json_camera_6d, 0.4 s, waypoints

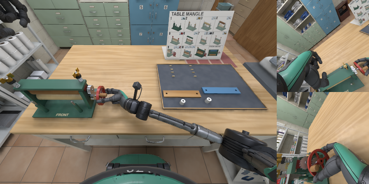R -173 19 504, -100 0 1, 0 -42 91, 87, tips 14 -8 124, 24 95 126, 6 94 126, -10 43 56, -22 42 51. L -309 -156 268, 0 59 80, 0 80 -59, 18, tips 17 -24 107, 17 -70 107, 6 -43 74, -10 -40 66, -21 -39 60. Base. Head 0 46. Camera 484, 0 -60 -80
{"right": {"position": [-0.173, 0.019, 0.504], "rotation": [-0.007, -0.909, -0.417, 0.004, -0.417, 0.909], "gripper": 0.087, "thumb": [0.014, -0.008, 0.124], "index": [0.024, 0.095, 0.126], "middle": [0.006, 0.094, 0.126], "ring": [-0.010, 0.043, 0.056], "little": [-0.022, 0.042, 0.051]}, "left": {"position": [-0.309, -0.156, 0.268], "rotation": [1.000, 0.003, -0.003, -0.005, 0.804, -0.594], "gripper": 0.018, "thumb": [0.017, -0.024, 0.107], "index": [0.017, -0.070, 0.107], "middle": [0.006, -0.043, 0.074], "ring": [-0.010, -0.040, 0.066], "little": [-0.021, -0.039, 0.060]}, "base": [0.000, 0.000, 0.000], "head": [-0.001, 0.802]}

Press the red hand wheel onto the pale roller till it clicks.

{"right": {"position": [-0.175, 0.017, 0.504], "rotation": [-0.006, -0.909, -0.417, 0.004, -0.417, 0.909], "gripper": 0.072, "thumb": [0.016, 0.034, 0.125], "index": [0.021, 0.072, 0.126], "middle": [0.007, 0.075, 0.123], "ring": [-0.010, 0.043, 0.056], "little": [-0.021, 0.042, 0.051]}, "left": {"position": [-0.309, -0.157, 0.268], "rotation": [1.000, 0.003, -0.002, -0.004, 0.805, -0.593], "gripper": 0.018, "thumb": [0.016, -0.023, 0.107], "index": [0.017, -0.070, 0.107], "middle": [0.006, -0.043, 0.073], "ring": [-0.010, -0.040, 0.065], "little": [-0.021, -0.039, 0.060]}, "base": [0.000, 0.000, 0.000], "head": [0.000, 0.802]}
